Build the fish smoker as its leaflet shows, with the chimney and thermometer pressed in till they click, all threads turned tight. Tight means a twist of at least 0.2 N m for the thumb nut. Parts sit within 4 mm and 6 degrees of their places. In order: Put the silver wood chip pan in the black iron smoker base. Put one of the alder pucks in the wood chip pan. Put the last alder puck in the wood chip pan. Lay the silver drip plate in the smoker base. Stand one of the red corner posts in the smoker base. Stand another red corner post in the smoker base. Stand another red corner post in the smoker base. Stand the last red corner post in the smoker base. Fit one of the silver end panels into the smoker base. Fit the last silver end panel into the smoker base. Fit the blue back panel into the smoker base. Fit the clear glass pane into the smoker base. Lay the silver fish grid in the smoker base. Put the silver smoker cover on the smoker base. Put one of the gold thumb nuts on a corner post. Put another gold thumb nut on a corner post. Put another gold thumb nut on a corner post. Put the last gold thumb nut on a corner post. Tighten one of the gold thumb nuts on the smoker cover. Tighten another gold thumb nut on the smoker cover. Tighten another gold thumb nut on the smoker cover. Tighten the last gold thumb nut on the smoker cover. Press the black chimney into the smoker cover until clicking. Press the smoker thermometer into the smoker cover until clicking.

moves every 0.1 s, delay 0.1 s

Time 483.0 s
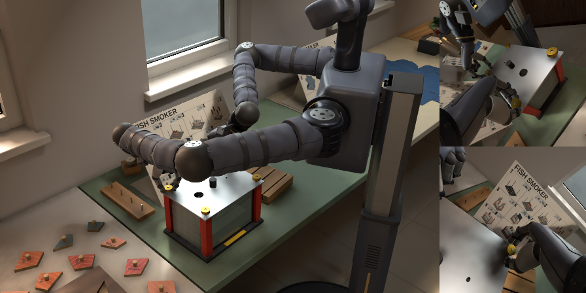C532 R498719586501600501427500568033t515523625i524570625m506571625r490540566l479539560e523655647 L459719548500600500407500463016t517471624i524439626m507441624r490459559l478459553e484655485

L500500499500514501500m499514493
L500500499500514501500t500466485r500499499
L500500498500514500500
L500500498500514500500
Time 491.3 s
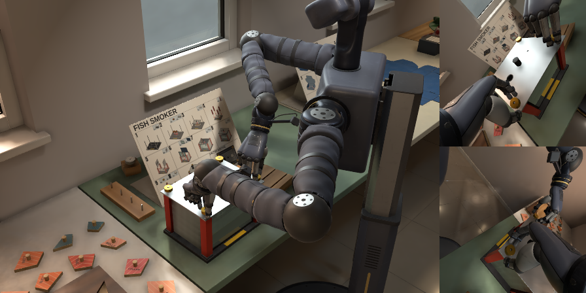C532 R526718559500600499457499410033t515523625i524570626m506571625r490540566l479539560e528649659 L488718519500600500530500405033t515477624i524430625m507429625r490460566l479461560e541656434

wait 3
Re501512502
Re503528507 Le501503501
Re505537507
Re506537505
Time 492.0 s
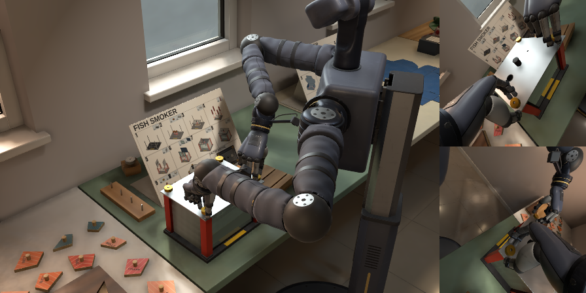C532 R526718558500600499457500410033t515523625i524570626m506571625r490540566l479539560e529655660 L488718519500600500530500405033t515477624i524430625m507429625r490460566l479461560e541656434

Re507537504
Re508537502
hold
hold
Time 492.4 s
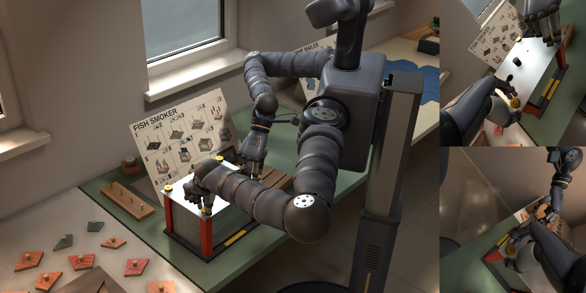C532 R526718559500600499457499410033t515523625i524570626m506571625r490540566l479539560e532671662 L488718519500600500530500405033t515477624i524430625m507429625r490460566l479461560e541656434

Re500502499
R500500500
hold
hold
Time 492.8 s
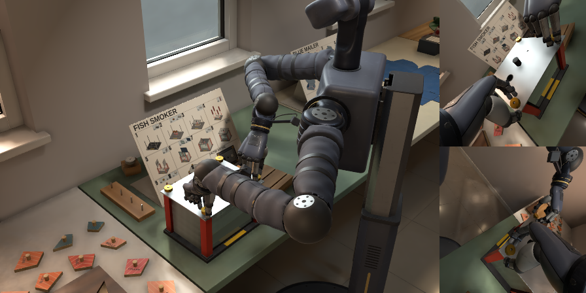C532 R526718559500600499457500410033t515523625i524570626m506571625r490540566l479539560e532673662 L488718519500600500530500405033t515477624i524430625m507429625r490460566l479461560e541657434

R500500500500495500500
R500500500500489500500 L501500500500498500500
R500500501500482500500 L500500500500497500500
R500500501500474500500 L500500501500496500500
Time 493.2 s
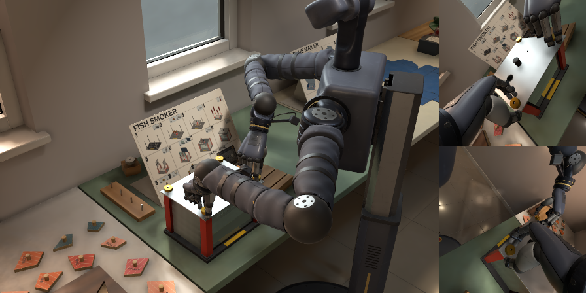C532 R526718559500600500464500407033t515523625i524570626m506571625r490540566l479539560e532672662 L488718519500600500531500405033t515477624i524430625m507429625r490460566l479461560e542657434

R499500500500467500500e495482498 L500500500500495500500
R499500500500462500500 L500500500500494500500
R499500499500458500500e492506484 L500500500500493500500
R500500499500454500500 L500500500500492500500
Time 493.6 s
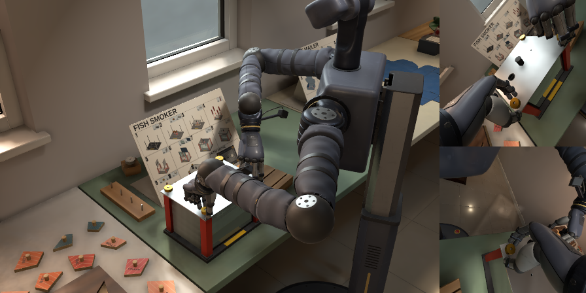C532 R526719559500600500510500401033t515523625i524570626m506571625r490540566l479539560e531666661 L488718519500600500538500408033t515477624i524430625m507429625r490460566l479461560e543656434

R501500500500450500500 L500500500500492500500
R500499500500449500500 L501500500500492500500
R500500499500448499500 L501500500500492500500
R500500499500448500500 L500500500500492500500
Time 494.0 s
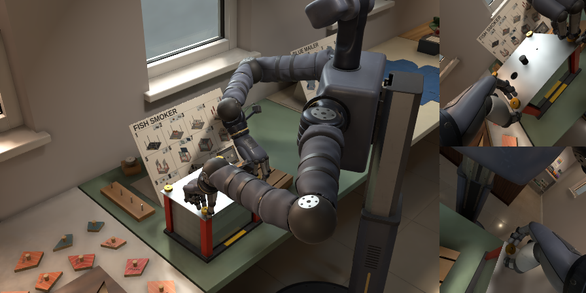C532 R526718559500600500573500432033t515523625i524570626m506571625r490540566l479539560e525671649 L488718519500600500549500413033t515477624i524430625m507429625r490460566l479461560e544656434

R500500499501448500500e488493454 L500499500500492500500
R500500500501449501500 L500499500500492500500
R501500500501453501500 L500500500500493500500
R501500500501459501500e496489467 L501500500500494500500
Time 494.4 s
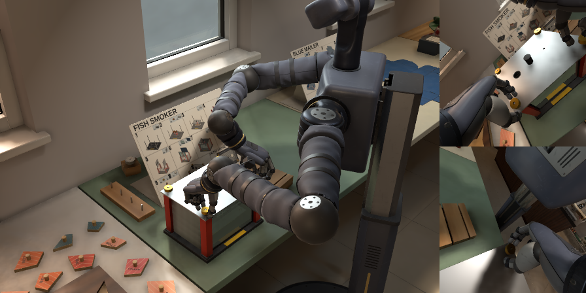C532 R526718558501600499600499503033t515523625i524570626m506571625r490540566l479539560e520669629 L488718519500600500559500419033t515477624i524430625m507429625r490460566l479461560e545656434

R500500501501467501500 L501500500500495500500
R499500501501476501500 L500500501500496500500
R500501501501485500500 L500500501
R500501501500493500500 L500500501500499500500
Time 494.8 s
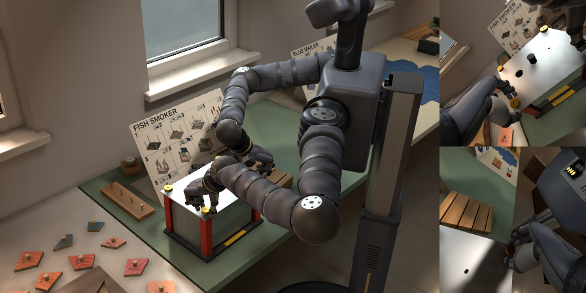C532 R526718558500600500586500551033t515523625i524570626m506571625r490540566l479539560e519666618 L488718519500600500565500424033t515477624i524430625m507429625r490460566l479461560e545656434

hold
hold
R501499500t500505500i500495500m500497500 L501499500t500497500i500503500m500503500
R501499500500501500500t500506500i500493500m500495500 L501499500500501500500t500495500i500505500m500505500
